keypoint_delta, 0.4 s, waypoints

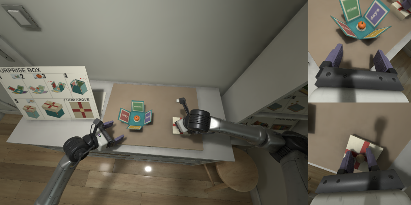R 139 594 216, -16 94 29, 88 0 47, 34. L -190 593 176, 64 53 56, 66 0 -75, 83. Base. Head -4 60. Camera 661, 0 87 50, 100 0 0

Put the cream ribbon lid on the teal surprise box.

R500500500531500516470500484 B500500500 E501500
